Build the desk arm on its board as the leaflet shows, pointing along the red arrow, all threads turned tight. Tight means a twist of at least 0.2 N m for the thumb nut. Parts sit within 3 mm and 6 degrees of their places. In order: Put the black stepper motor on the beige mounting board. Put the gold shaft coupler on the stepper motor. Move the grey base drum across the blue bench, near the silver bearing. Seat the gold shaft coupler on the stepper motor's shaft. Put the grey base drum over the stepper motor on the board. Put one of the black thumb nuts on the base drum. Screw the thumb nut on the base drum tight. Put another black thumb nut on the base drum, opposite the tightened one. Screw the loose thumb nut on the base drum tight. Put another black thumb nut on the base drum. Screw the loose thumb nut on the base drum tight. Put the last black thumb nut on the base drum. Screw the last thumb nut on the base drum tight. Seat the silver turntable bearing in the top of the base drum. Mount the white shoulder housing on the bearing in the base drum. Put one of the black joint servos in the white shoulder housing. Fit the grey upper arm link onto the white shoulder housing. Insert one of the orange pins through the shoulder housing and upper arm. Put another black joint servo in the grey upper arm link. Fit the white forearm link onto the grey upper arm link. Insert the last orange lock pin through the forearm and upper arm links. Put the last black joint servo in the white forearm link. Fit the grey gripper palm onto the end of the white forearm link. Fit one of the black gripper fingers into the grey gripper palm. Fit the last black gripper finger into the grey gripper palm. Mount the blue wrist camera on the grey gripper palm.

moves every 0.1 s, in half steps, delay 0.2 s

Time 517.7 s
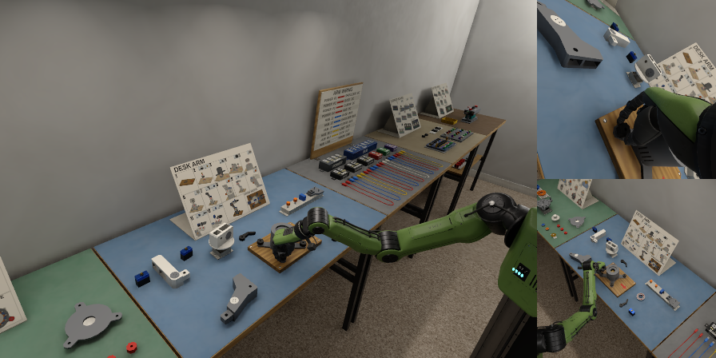C528 R520695478506598520404500527002t502535624i529558626m506545570r490541563e608675472

Rt511508498i493491496
Rt512509497i493490496
Rt512510497i494489496
Rt511511497i495488496
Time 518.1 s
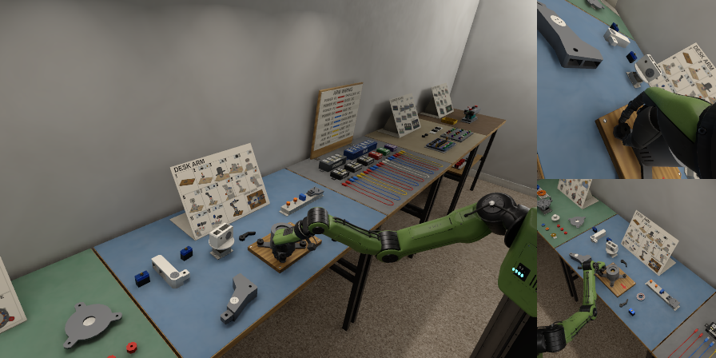C528 R520695478506598520404500526005t505532624i526560626m506545570r490541563e608675471

Rt511512497
Rt505499500i497500500
Rt503496500i499503500
Rt501495499i499504499
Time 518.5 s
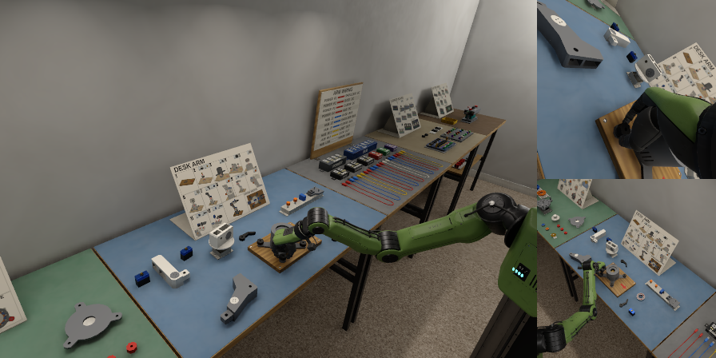C528 R520696478506598520404500526010t511529625i517564626m506545570r490541563e608675471

Rt498496499i503503499
Rt491499500i508500500
Rt486504500i513496500
Rt485507500i513493500
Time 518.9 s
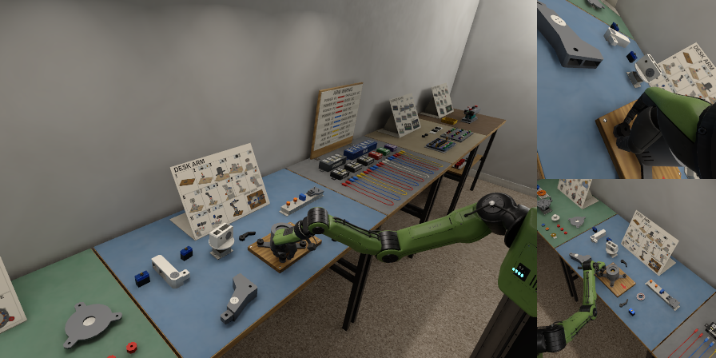C528 R520696478506598520404500526016t515525624i515567626m506545570r490541563e608675472

Rt492508500i508492500
Rt501510500i500491499
Rt509513499i494488497
Rt511513499i493487496
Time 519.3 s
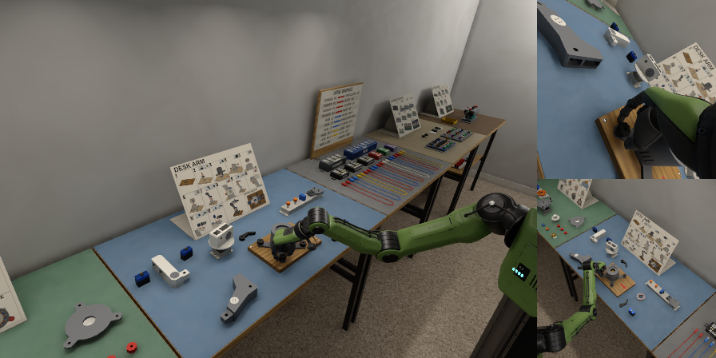C528 R520696478506598520404500527009t499530624i531562626m506545570r490541563e608675472

Rt510507500i494490497
Rt510507499
Rt511507498i494491496
Rt511507498i493490496
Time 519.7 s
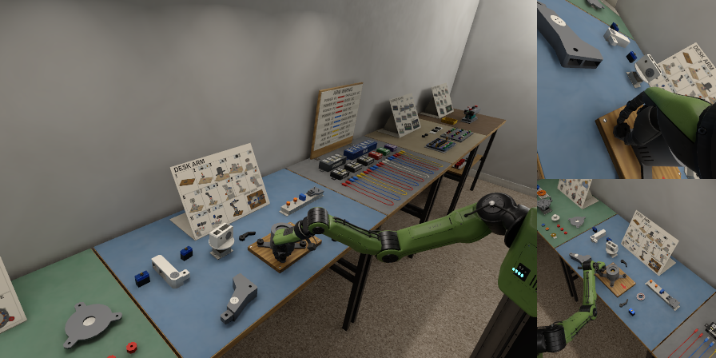C528 R520695478506598520404500527002t502535625i529559626m506545570r490541563e608675472

Rt512508497i493490495
Rt512509497i493489496
Rt512511497i494489496
Rt511512497
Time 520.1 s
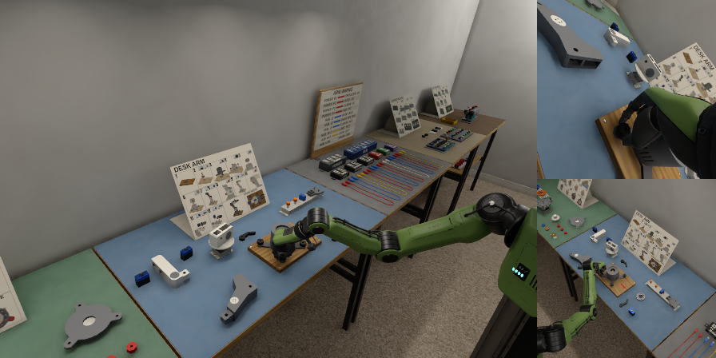C528 R520696478506598520404500526007t506531624i523562626m506545570r490541563e608675471

Rt510512497i498487496
Rt504497500i498501500
Rt503494500i499504500
Rt501495500i501504499
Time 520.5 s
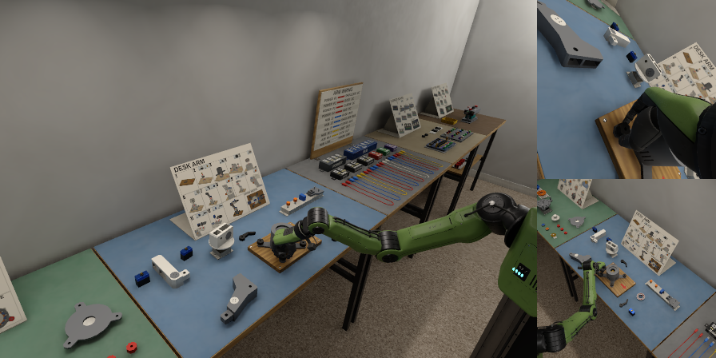C528 R520696478506598520404500526010t512529625i516564626m506545570r490541563e608675472

Rt495498500i506502499
Rt488502500i512498500
Rt485506500i514494500
Rt489508500i510492500
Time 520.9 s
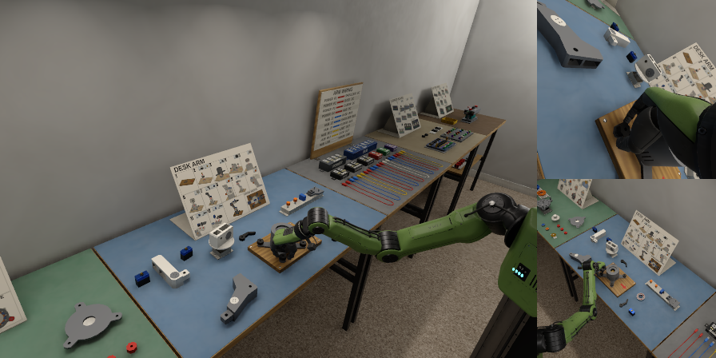C528 R520695478506598520404500526017t514524625i517568626m506545570r490541563e608675472

Rt497509500i502491499
Rt506512499i496489498
Rt510513498i493487496
Rt511508499i494490497
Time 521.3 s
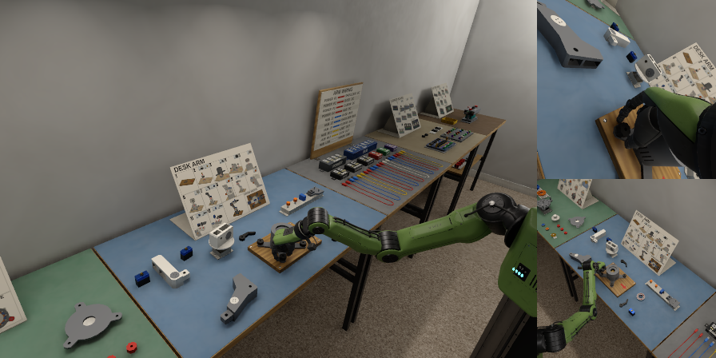C528 R520696478506598520404500526008t499530625i531562626m506545570r490541563e608675472

Ri494490497
Rt511507499
Rt511508498i494490496
Rt512508497i493490495
